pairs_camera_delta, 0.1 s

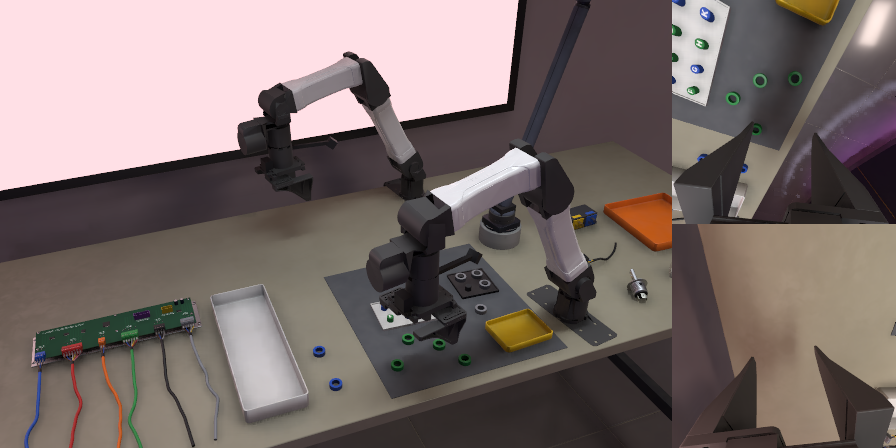R -88 -85 1652, 5 83 55, 50 46 -74, 75. L 193 189 1209, 6 85 52, 50 43 -75, 75. Camera 1766, -3 -85 -53

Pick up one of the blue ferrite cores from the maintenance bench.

L: grip=-8
